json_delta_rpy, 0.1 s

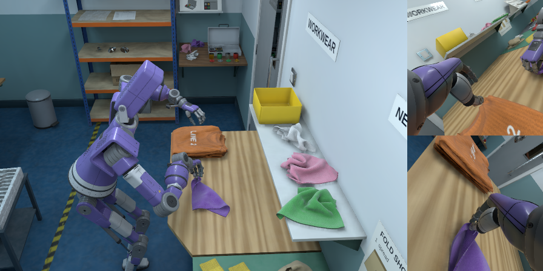R 427 65 830, 31 -8 -95, 41 91 5, 0, tips 16 39 125, 22 53 126, 4 51 126, -12 47 121. L 440 351 1002, 40 -31 -87, -68 53 -50, 41, tips 16 -19 125, 21 -74 126, 4 -75 125, -13 -75 121. Base. Camera 378 -1474 2141, 5 83 -56, 100 -5 1

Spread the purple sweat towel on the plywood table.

{"right": {"position": {"x": -2.4, "y": 4.1, "z": -3.3}, "rotation": {"roll": -0.9, "pitch": 0.3, "yaw": -0.3}}, "left": {"position": {"x": 0.3, "y": 1.1, "z": 0.1}}}
